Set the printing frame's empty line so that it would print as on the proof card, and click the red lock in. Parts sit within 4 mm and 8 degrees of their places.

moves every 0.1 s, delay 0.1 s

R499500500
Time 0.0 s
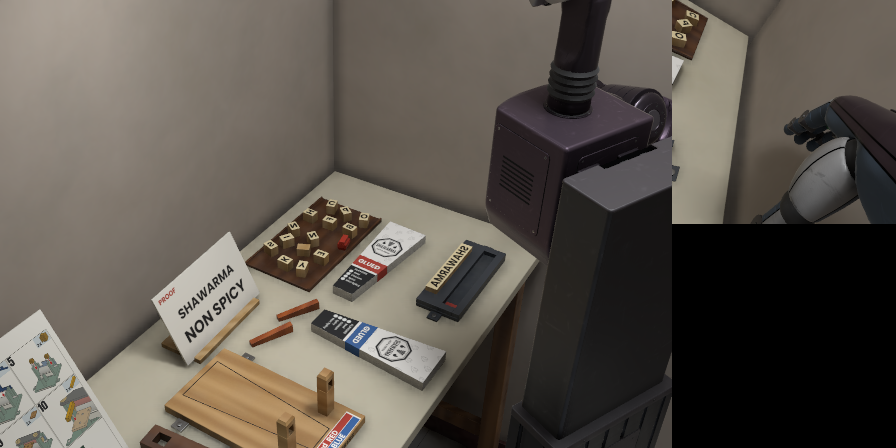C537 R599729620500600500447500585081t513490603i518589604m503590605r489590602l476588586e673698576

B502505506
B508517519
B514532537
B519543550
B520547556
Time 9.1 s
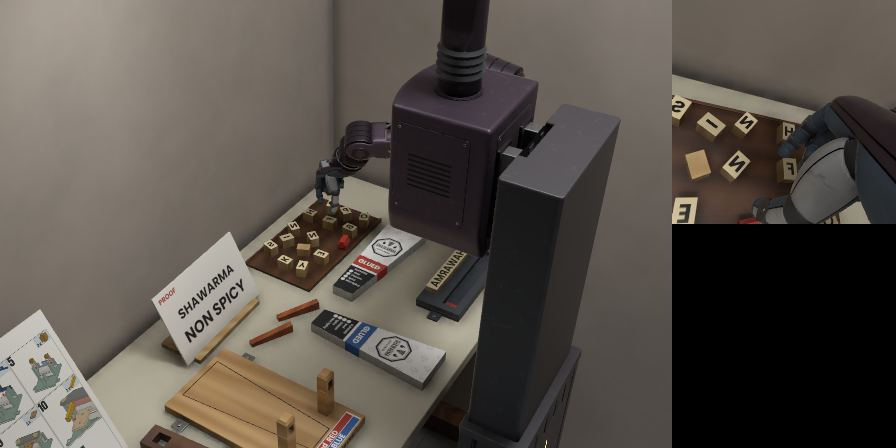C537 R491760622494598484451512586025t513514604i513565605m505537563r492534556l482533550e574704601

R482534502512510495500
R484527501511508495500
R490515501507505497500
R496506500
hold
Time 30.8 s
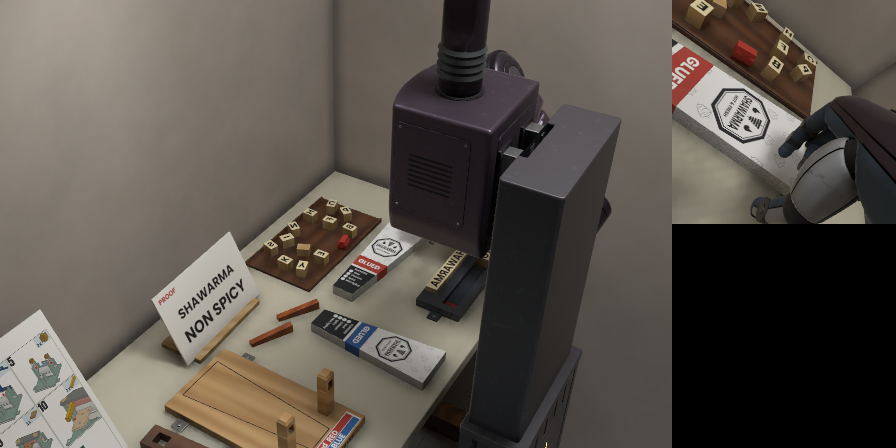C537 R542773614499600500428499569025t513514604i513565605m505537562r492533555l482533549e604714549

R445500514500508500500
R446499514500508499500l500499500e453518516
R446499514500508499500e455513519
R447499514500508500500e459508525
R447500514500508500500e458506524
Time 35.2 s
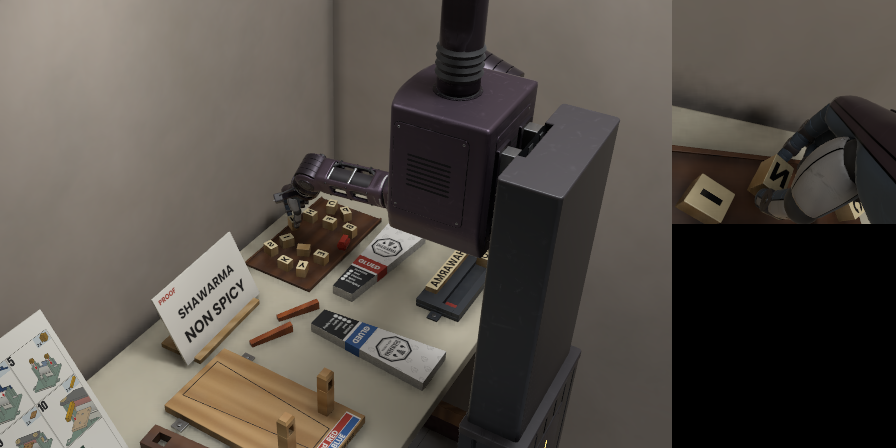C537 R474775633501600500458501591014t513521605i513558605m506537562r492534555l482533549e542720578

R543491486491493495500t501514496i502486496m500500497l501500498
R552499483491492494500m500500497r500500498
R553500482491491495500r500500498l500500498
R552501482492491495500m500500497r500500498l500500498
R552501482493492495500
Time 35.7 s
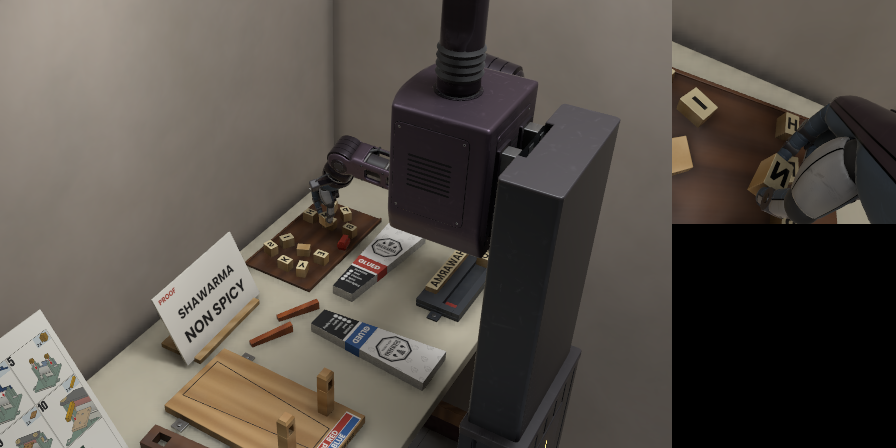C537 R494770626509599487448516584013t513522604i513557605m506537557r492534552l483533546e562722579

R553501482494492496500t501513497i501486496m500500498r500500498l500500498
R552500482495492497500m500500498r500500498l500501498
R552500482497491497500
R552500482498491498500
R552501481499491499500m500501499r500501499l500501499
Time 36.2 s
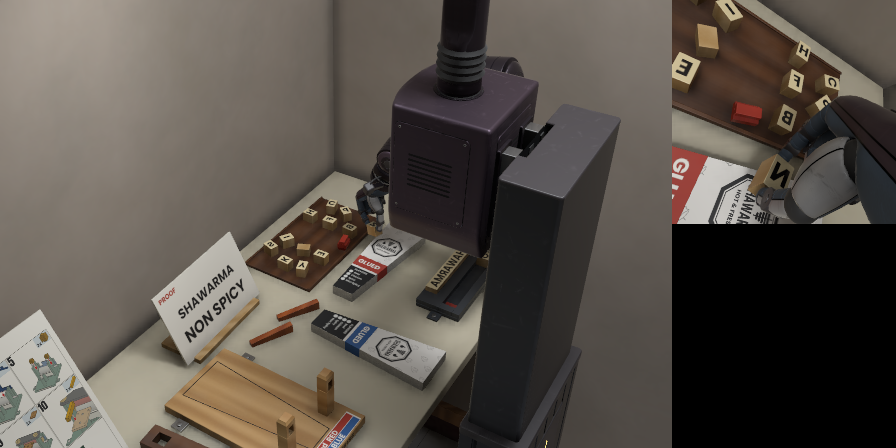C537 R520770617517597480437526573013t513521604i512557605m506537554r492533549l482534544e586717576

R553501481500492500500
R552500481502492501500
R552500482503492502500
R552500481503492503500r499501499
R553501481503492504500
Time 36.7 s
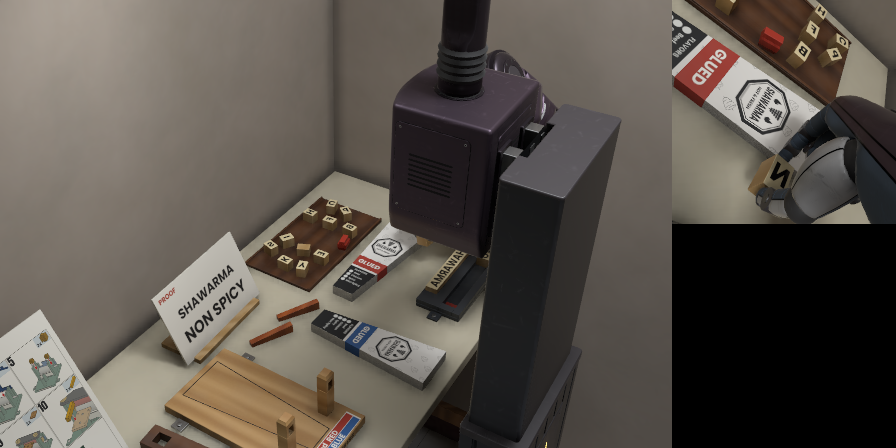C537 R547770609519597484427524564013t513521604i512557605m506538553r492534548l482535543e611703568

R551501482503492505500
R548502483504492505500
R537505487503494504500
R524510491502496502500
R511508495501498501500
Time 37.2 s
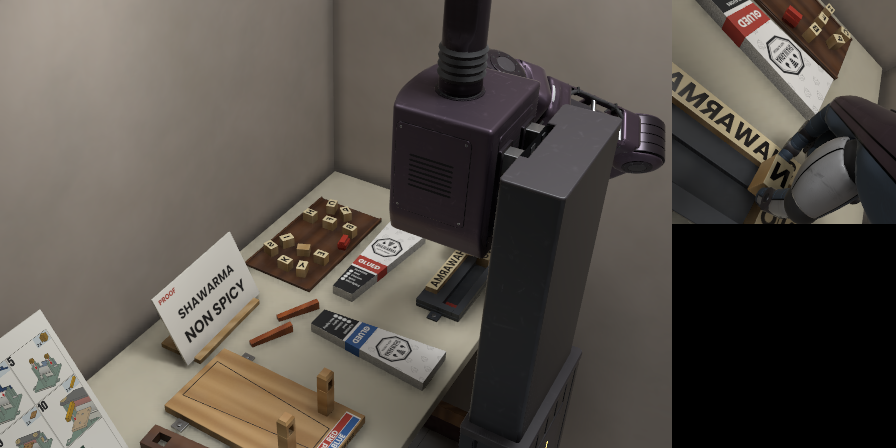C537 R571771601512599492418515555013t513521604i512557605m506538553r491535547l482535543e627684560

R503504498
hold
hold
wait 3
R497499500
hold
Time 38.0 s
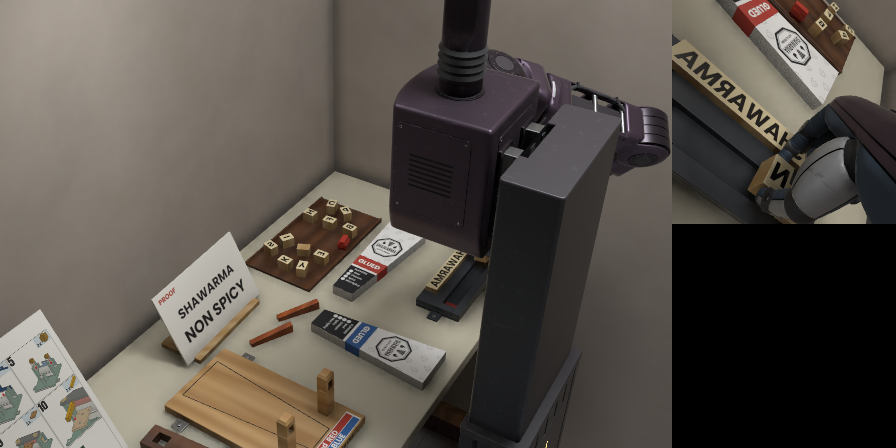C537 R574773599511599493416513553013t513521604i512557605m506538553r491535547l482535543e627682560

hold
hold
R499507500499498500500
R499513499499497500500
R499514500
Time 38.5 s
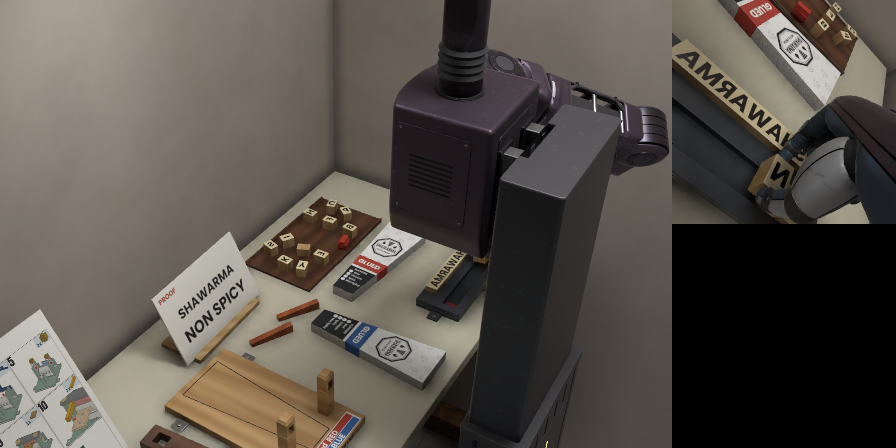C537 R574775599511599493416514552013t513521604i512557605m506538553r491535547l482535543e627682561

R498510500
R497505500
R497502500500500501500
R498502500502500504500
R500504500505500508500
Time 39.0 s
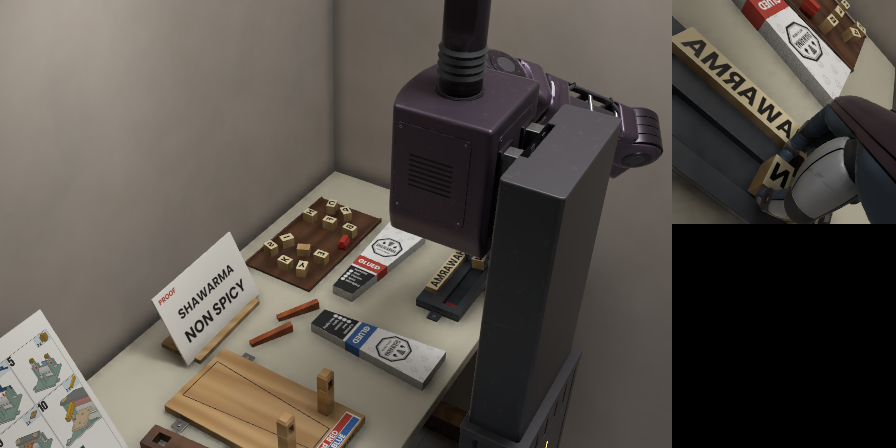C537 R573779600510599493415513551014t513521605i512556605m506538553r491535547l482535543e625684564

R502505499506500508500
R503505500505500507500
hold
R500501500501500502500t500515496i502488497r500501500
hold
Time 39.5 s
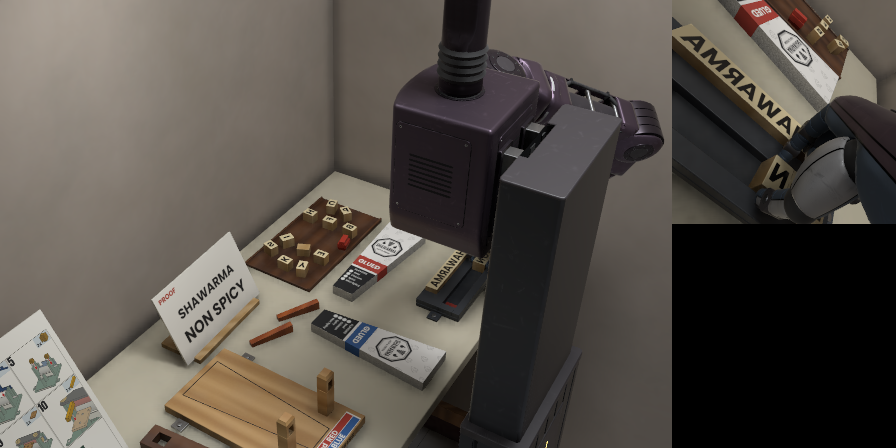C537 R574780600500600500414500552014t513520605i512556605m506538553r491535547l482535543e626683566

hold
R499501500
hold
hold
R499500500t500507498i501493498
Rt500499500i500499500
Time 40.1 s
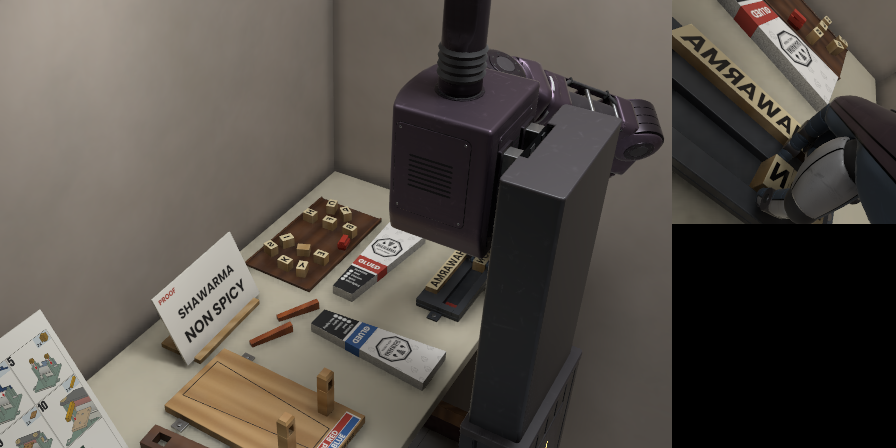C537 R574780600499600500414499552014t513521604i513557605m506538553r491536547l482535543e626682567

R499499500t500498500i500502500
R498498499t500496500i500504500
R498492499t500493500i500508500m500499502r500500501l500500501
R497486500i500507500m500499505r500499504l500499504
R490482501500499500500t500496500m500498506r500499503
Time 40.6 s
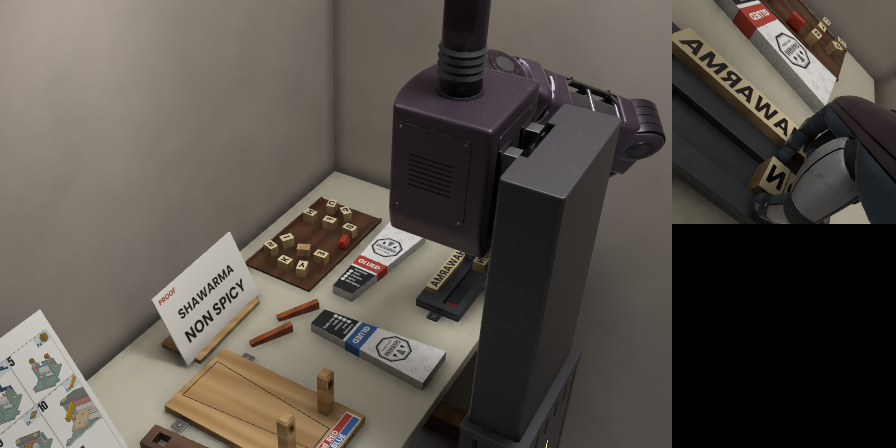C537 R574779600499600500414499552022t513515605i513562605m506537554r491536548l482535543e626682566

R479483502500497500500t500499500i500501500m500499506r500499505
R464489505500495499500m500500505r500500503l501498503
R452495507500494499500l501499503e486529499
R446499509500493500500r500500502e480535504
R445499508500493500500e476534510
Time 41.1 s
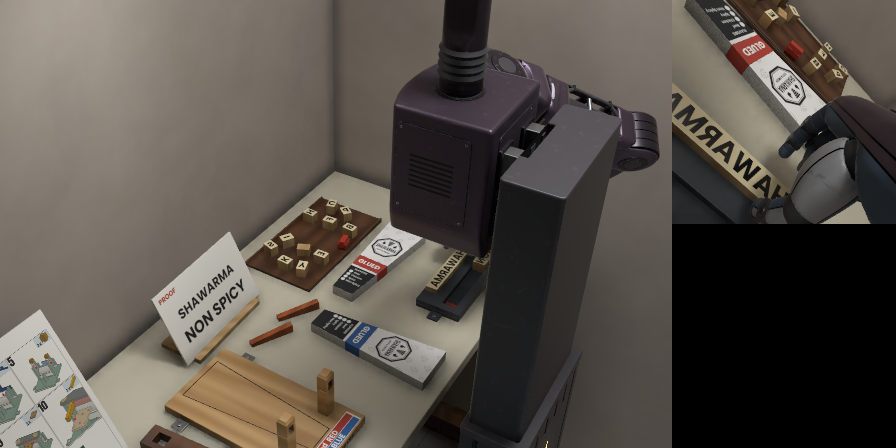C537 R559773602500600500411500545025t513513605i513565605m506536562r491535553l482532549e625686564

R445499508500493500500l500500501
R445499508500493500500r500500501
R445500508500493500500
R445500508500493500500r500499501
R445499508500493500500
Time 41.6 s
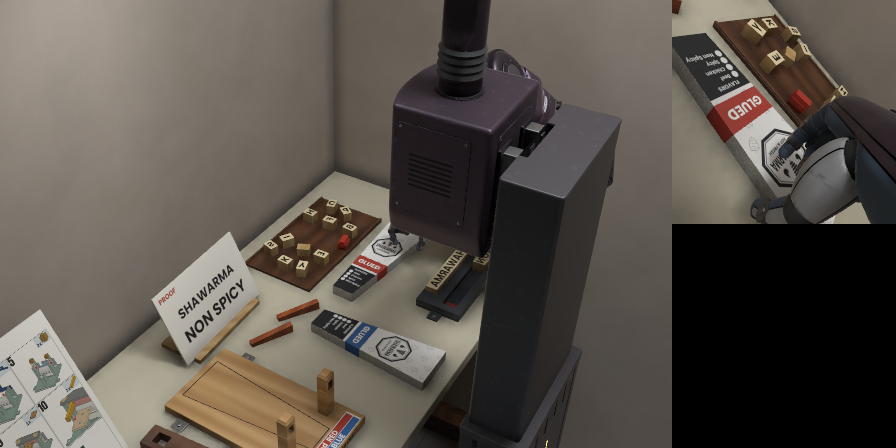C537 R532773606500600500406500534025t513513605i513565605m506537562r491535555l482532550e611702571

R446499508500493500500
R446499508500493500500
R445500507500493500500
R445500507501494500500
R446499507501494501500e452514512
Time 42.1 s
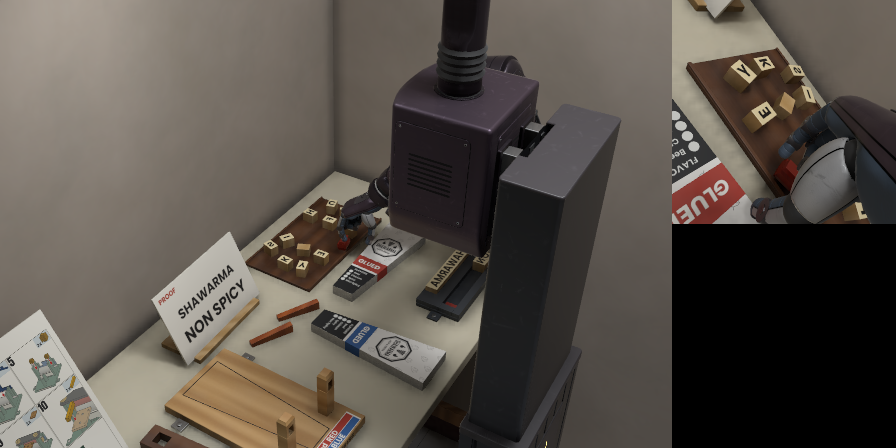C537 R506773610501600500403501523025t513513605i513565605m506537562r492534555l482532550e590712582

R447499507500493501500e450510511
R449500507500493500500
R458502506500495500500
R468504504500496500500
R483504502
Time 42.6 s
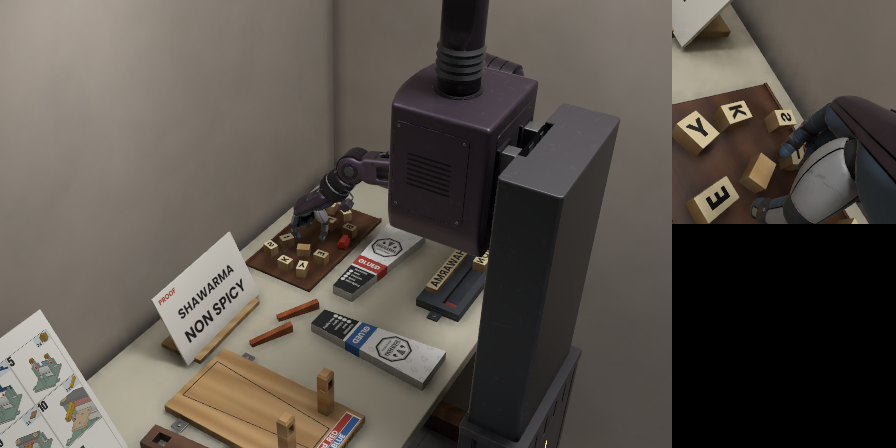C537 R482774614501600500401501513025t513513605i513565605m506537562r492534555l482532550e566716587

hold
hold
hold
hold
hold
R501500499
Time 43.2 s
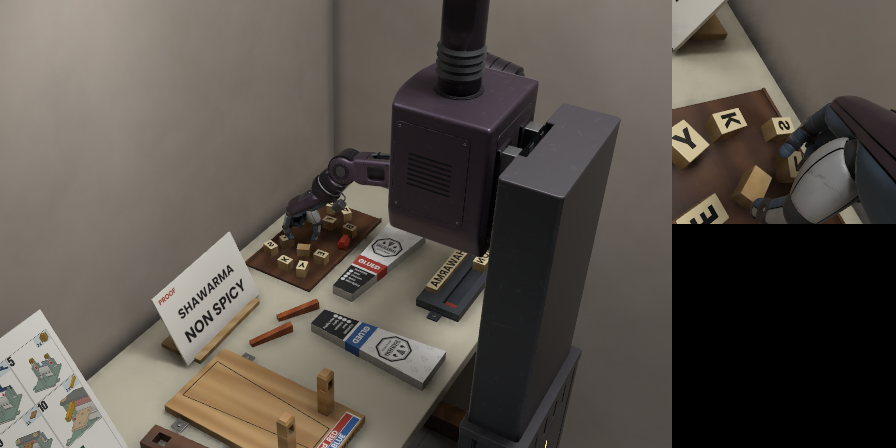C537 R479775614500600500401500511025t513513605i513565605m506537562r492534555l482532550e561716588

hold
hold
R500499499
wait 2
R500508499501499500500
R500515498
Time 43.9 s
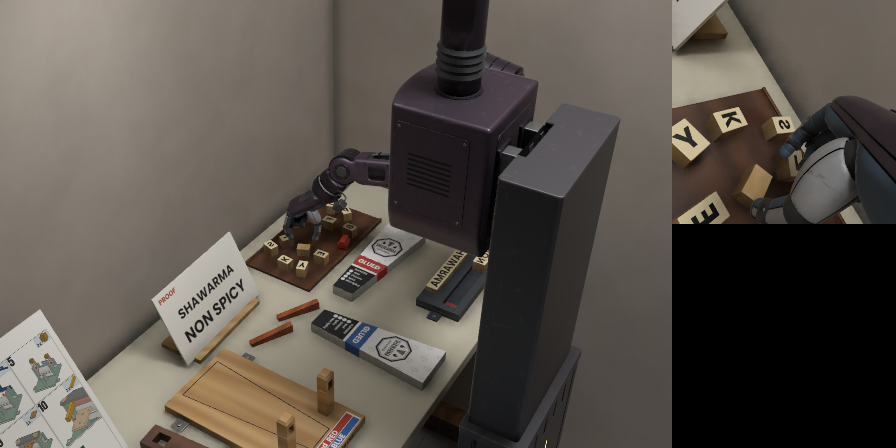C537 R479775614500600500401500511025t513513605i513565605m506537562r492534555l482532550e562716588

R500516498
R500512499
R500507499
hold
R500500499
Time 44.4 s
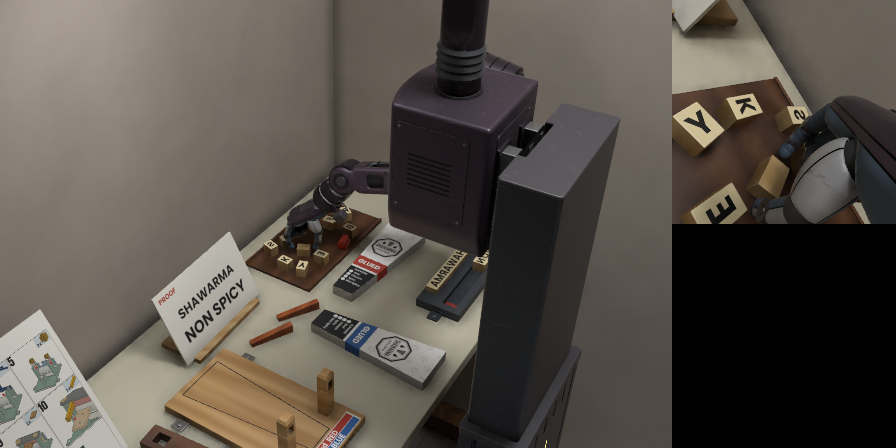C537 R479781614500600501401500510025t513513605i513565605m506537562r492534555l482532550e560717587

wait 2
Rt500505500i500495500
R500501499
Rt500505500i500495500
Rt500505500i500494500
Rt500504500i500495500
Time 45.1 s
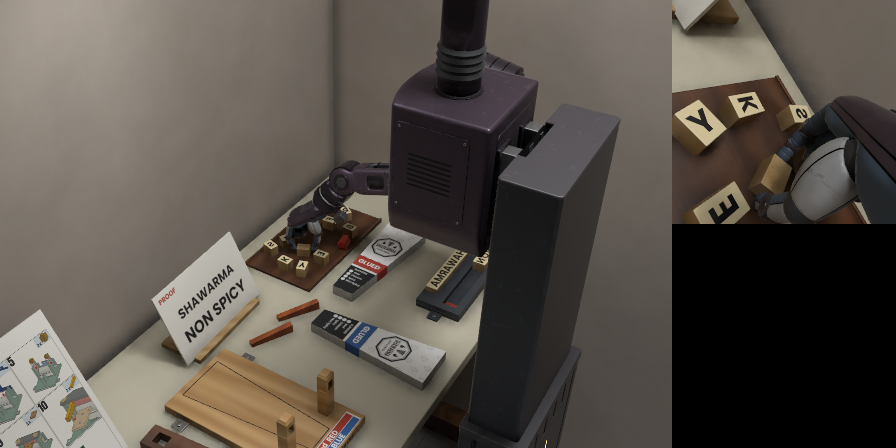C537 R480781614500600501401500510018t513518605i513560605m506537562r492534555l482532550e560717586

R499498499t500504500i500494500
R500490499t500502499i500497499
R501482499t500507498i501492498m500500499r500500499l500501499
R507475498500501500500t501513497i502488496m500500497r500500497l501500498
R515473496500503500500t501514496i502487496
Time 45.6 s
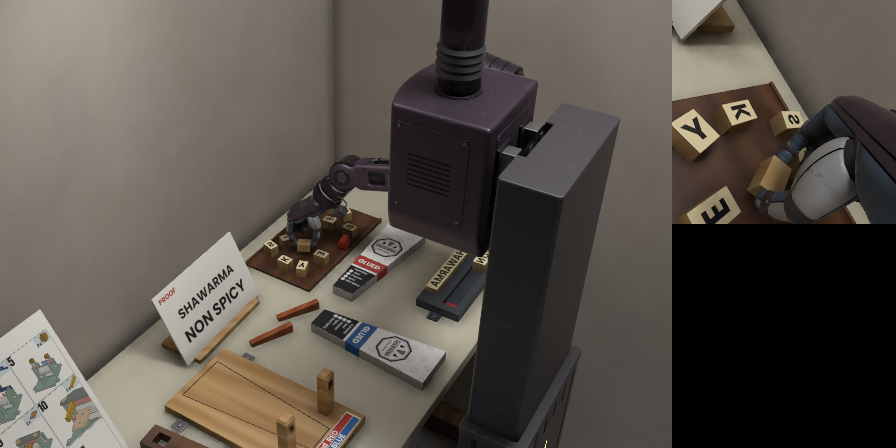C537 R480777614500600501401500511014t513520604i512556605m506537562r492534555l482533549e561717587

R531481492500505499500t501514497i502487496m500500497l501500498
R544492490500507498500m500500497r500500498l501500498
R552499488499508497500r500500498
R553500488499508497500m500500497r500500498l500500498
R554500488499507497500
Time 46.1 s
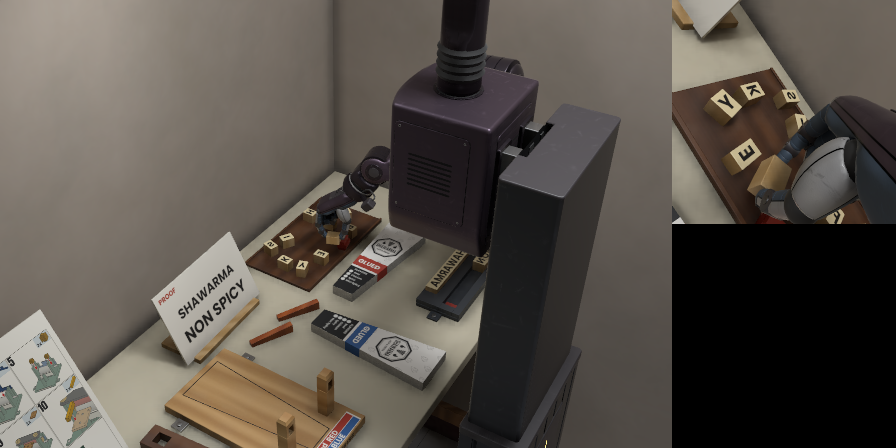C537 R498771610503600500402503521013t513520604i513556605m506537557r492534551l483533546e579715585

R553500488499507498500m500500497r500500498l500500498e546487481
R553501488499507498500
R552501488500507497500
R552500488500507497500m500501499r500501498l500501499
R552500488499508497500
